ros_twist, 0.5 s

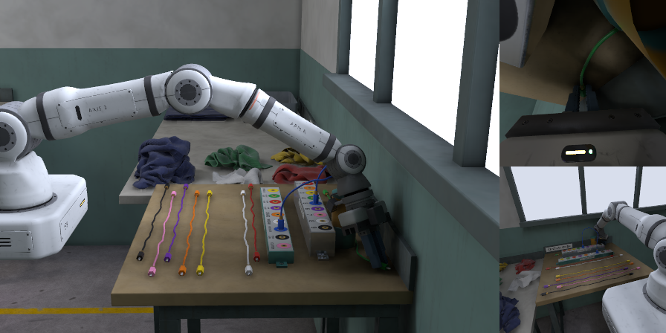R 851 -115 876, 29 -37 -88, 78 62 0, 12. Camera 532 -1305 1420, 3 96 -27, 100 -3 0

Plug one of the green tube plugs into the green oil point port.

twist: {linear: {x: -0.095, y: -0.094, z: 0.040}, angular: {x: 0.00, y: 0.11, z: -0.13}}
gripper: {position: 0.000}
